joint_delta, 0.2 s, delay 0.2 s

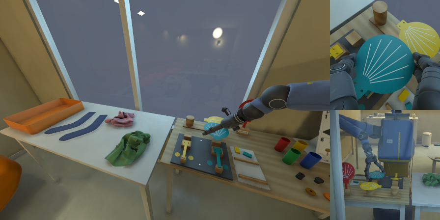R joints 123 42 -124 122 -40 -4 -147, 767 -91 116, 40 39 -83, 70 -72 0, 144, tips 0 -85 177, 15 82 178, -15 81 178. Torso joints 518. Camera 141 26 579, 81 30 -50, 34 -94 0

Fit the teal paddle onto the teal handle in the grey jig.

R471519474518527459472485t500505502i500495501m500496501
